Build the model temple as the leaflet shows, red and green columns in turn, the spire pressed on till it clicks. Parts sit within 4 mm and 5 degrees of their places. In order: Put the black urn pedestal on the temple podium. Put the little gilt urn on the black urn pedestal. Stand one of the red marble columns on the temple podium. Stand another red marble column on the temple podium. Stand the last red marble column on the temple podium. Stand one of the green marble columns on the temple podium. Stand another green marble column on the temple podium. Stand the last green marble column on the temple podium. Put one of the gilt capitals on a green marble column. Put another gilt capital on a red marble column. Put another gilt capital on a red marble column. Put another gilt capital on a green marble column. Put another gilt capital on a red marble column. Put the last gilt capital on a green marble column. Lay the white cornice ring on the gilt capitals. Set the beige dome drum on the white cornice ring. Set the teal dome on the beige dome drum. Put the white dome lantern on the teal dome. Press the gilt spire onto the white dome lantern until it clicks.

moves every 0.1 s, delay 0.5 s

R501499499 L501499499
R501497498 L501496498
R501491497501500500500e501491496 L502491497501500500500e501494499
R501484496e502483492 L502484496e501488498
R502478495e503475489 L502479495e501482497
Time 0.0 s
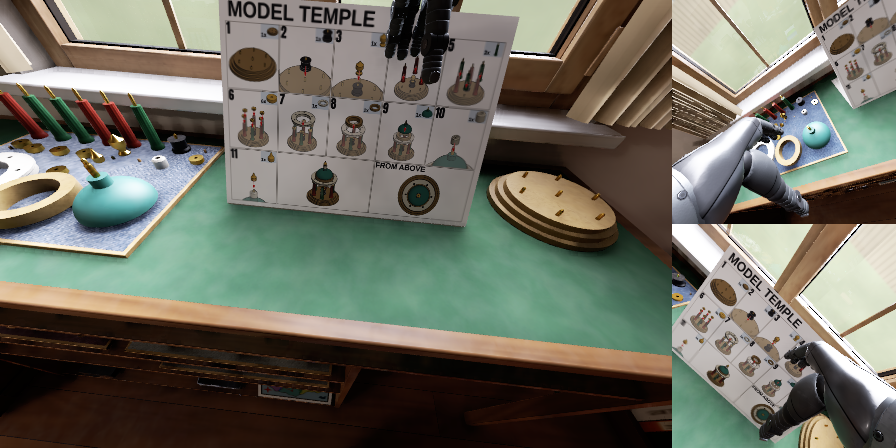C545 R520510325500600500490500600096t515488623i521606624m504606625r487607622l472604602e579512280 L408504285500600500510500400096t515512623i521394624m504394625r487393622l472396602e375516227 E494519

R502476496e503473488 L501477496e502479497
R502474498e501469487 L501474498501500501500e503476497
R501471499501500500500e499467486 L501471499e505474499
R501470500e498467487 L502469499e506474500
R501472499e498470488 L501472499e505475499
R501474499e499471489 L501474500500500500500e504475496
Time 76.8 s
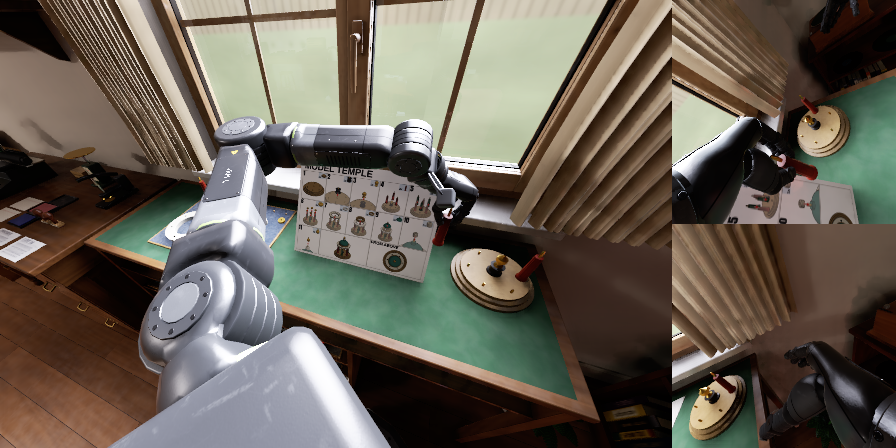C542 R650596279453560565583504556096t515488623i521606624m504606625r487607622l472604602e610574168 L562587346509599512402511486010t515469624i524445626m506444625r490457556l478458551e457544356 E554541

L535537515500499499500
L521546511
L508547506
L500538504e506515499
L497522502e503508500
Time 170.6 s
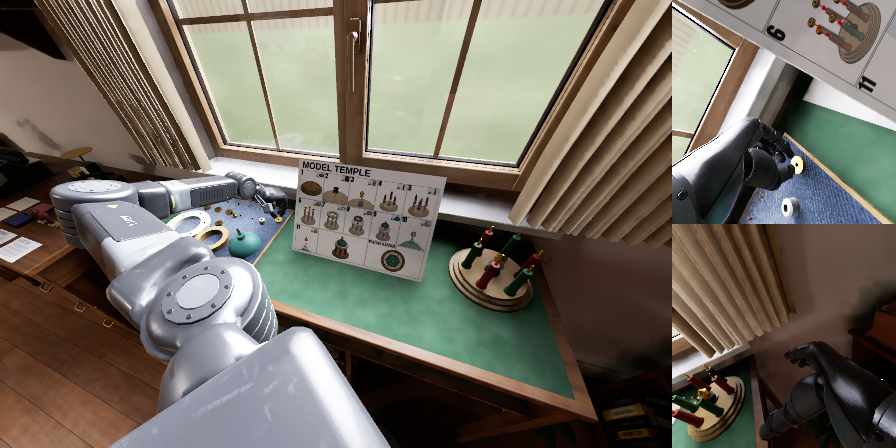C542 R650595279453560565583504556096t515488623i521606624m504606625r487607622l472604602e611574167 L438632410483597516432500427005t515464624i524445626m506444625r490460566l479461560e400554321 E554541

L510459469500509500500t501486495i498508497m499507497r500500497l501500497e484496471
L512458464500515500500t502486494m499507497r500500497e485499470
L514460462500519500500t501489496i498505498m499505498r500500497l501499497e487500472
L519463462500521500500r500500497e490500476
L523465463499521500500t501489495i498506497m500505497r500500497l500500498e493501482
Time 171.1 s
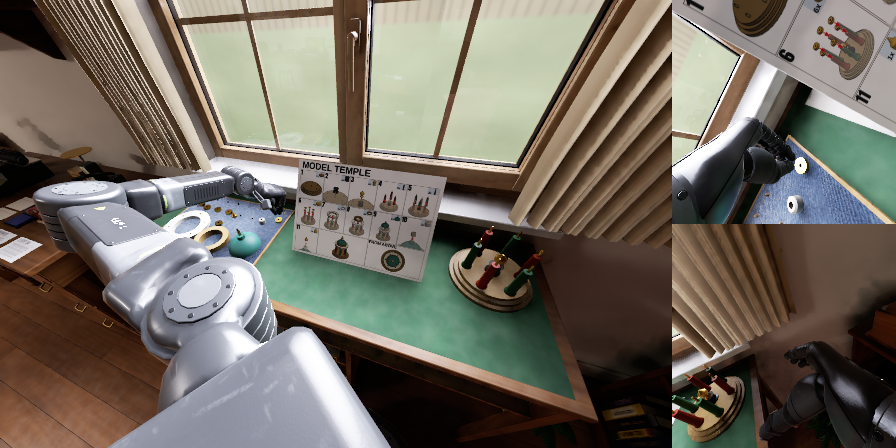C542 R650595278453560565583504556096t515488623i521606624m504606625r487607622l472604602e611574167 L439626407483597516431500427000t515459625i524449626m506449625r490460566l479461560e398553318 E554541

L529470464499521500500t501489496r500500497l500500498e496502489
L536472466499520500500t502488495l500500498e498501496
L543477469499519500500t502487495m499506497r500499497l500499498
L547481472499516500500l500499498
L552486475499514500500l500499498
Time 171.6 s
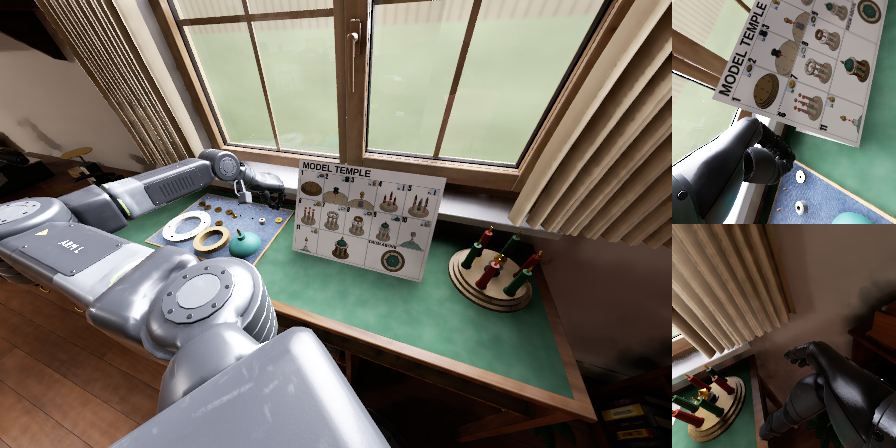C542 R650595279453560565583504556096t515488623i521606624m504606625r487607622l472604602e611574167 L447606389488597522414500449000t515457624i523450625m506450625r490460561l479460555e391551304 E554541

L555489478500512500500r500499499
L556493481500512500500l500499499
L558496483500511499500r500499499e522501539
L557498485499511499500r500499499e525504541
L557498486500511500500r499499499e530504543
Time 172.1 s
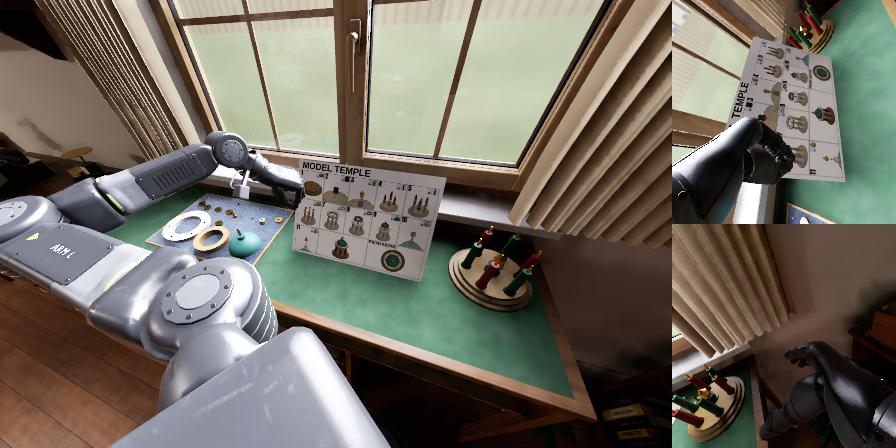C542 R650595279453560565583504556096t515488623i521606624m504606625r487607622l472604602e611574168 L466594373494597524402500479000t515457624i523450625m505451625r490459557l478459552e391551304 E554541

L558497485500512500500
L558497485500511500500
L558498485500511499500r500499500
L557498485500511499500
L557497486500512499500
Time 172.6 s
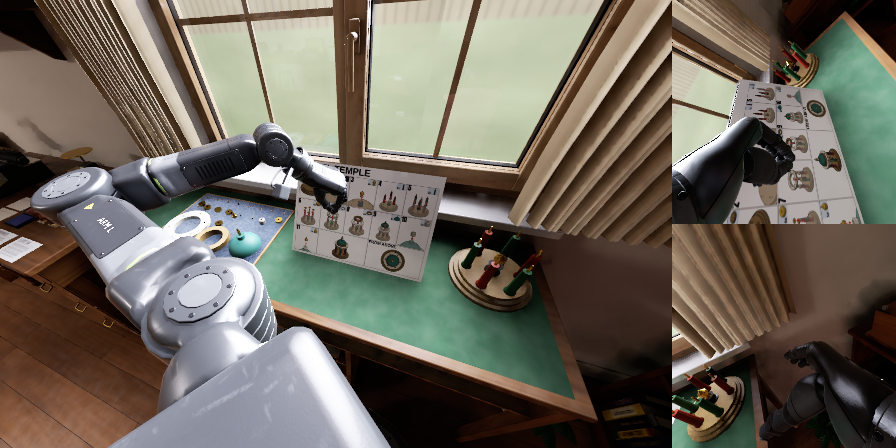C542 R650595279453560565583504556096t515488623i521606624m504606625r487607622l472604602e611574167 L495592364499597524400500499000t515457624i523450625m505451625r490458556l478458551e400550321 E554541

L557497487500512500500
L557498489500511500500
L558498489500511500500
L558498491501511499500e559501517
L557497493501511499500
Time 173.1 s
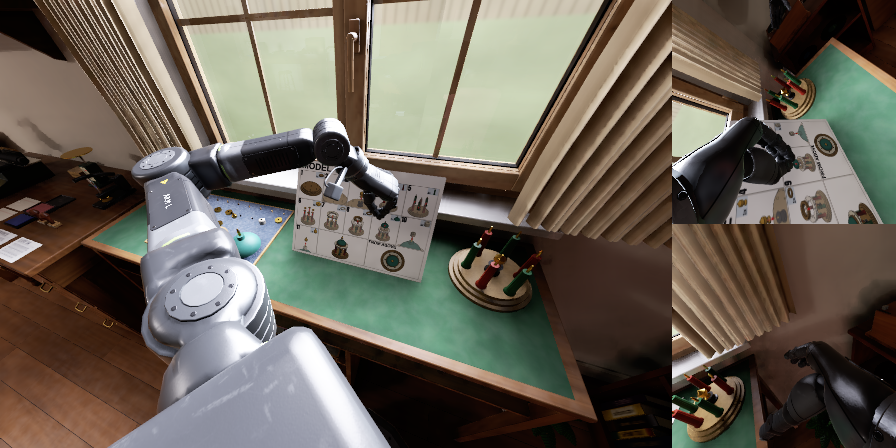C542 R650595279453560565583504556096t515488623i521606624m504606625r487607622l472604602e611574167 L524591357504597523402500519000t515457624i523450625m505451625r490457556l478458551e420552342 E554541

L557497494501511499500
L558498495500511500500
L558499498500511499500
L558498499500512499500
L557499501501511499500
